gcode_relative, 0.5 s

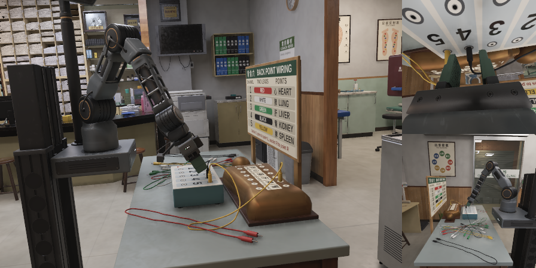R 431 -281 114, 48 0 -88, 0 100 0, 35. Base. Camera 323 -1284 390, 11 98 -16, 99 -12 -6

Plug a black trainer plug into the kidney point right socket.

G91 G1 X-8.9 Y53.4 Z58.7 A-3.3 B10.5 C19.7 S35.5
